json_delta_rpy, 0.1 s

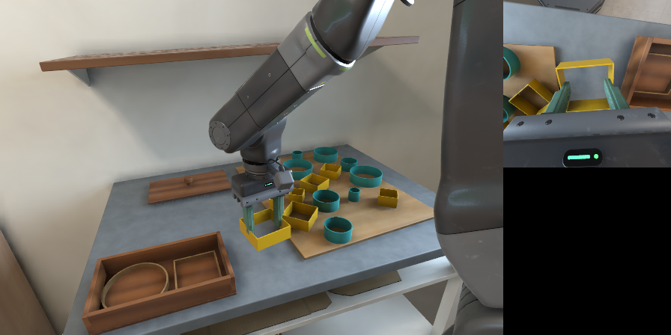R 415 162 80, 0 -1 -100, -20 98 -1, 55. Base. Camera -43 304 437, 88 -23 -42, -28 -96 -5

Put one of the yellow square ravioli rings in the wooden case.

{"arm": {"position": {"x": -2.4, "y": 22.9, "z": -0.1}, "rotation": {"roll": 0.0, "pitch": 0.1, "yaw": -1.5}, "grip": 0.52}}
